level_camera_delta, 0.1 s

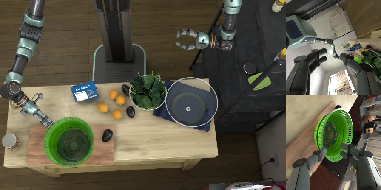R -460 1556 412, 56 69 -46, 53 -73 -43, 35, tips 0 -27 145, 12 25 147, -12 25 147. L 182 1479 823, -99 8 11, 1 87 -49, 34, tips 0 26 146, 12 -25 147, -12 -25 147. Camera 2655, 0 94 33, 100 0 0

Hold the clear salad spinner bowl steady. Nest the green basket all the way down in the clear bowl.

R496504503500501499500t500500499i500500500m500500500 L511515515513486501501t500500500i500500501m500500501
